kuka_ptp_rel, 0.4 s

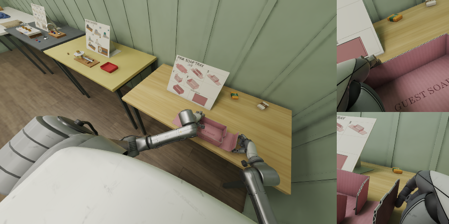R joints -8 28 -24 106 16 -22 38, 545 -225 821, 35 48 -80, 93 -5 37, 33, tips 14 17 124, 16 85 125, 7 47 81, -11 44 71. L joints 13 13 -44 105 2 -71 53, 542 19 830, -6 -25 -97, -100 6 5, 104, tips 6 40 114, 25 -144 111, 6 -143 112, -11 -144 108. Torso joints 834. Base. Camera 118 31 1523, 52 27 -81, 46 -89 0

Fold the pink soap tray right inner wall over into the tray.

R: PTP_REL {A1 -3.10, A2 -12.04, A3 4.01, A4 2.13, A5 -12.83, A6 -1.82, A7 -4.59}
R: GRIP(32.0)
L: PTP_REL {A1 0.09, A2 -0.04, A3 0.01, A4 -0.17, A5 0.06, A6 0.04, A7 -0.01}
L: SET_index({index_x 0.1, index_y 1.1, index_z -0.3})
